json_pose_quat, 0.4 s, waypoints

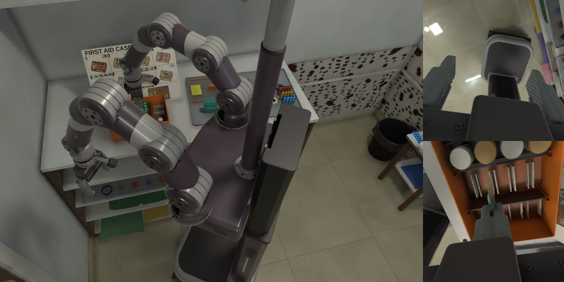R 500 -239 154, 0 0 -100, 56 -83 0, 3. L 419 179 212, 0 0 -100, 0 -100 0, 94. Base. Camera -130 559 1168, 20 -57 -80, -93 -36 2
{"right": {"position": [0.500, -0.239, 0.154], "rotation": [0.002, -0.956, -0.294, -0.001], "gripper": 0.003}, "left": {"position": [0.419, 0.179, 0.212], "rotation": [0.001, -1.000, 0.000, 0.001], "gripper": 0.094}, "base": [0.000, 0.000, 0.000]}

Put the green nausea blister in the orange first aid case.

{"right": {"position": [0.500, -0.241, 0.109], "rotation": [-0.002, -0.955, -0.298, 0.001], "gripper": 0.000}}
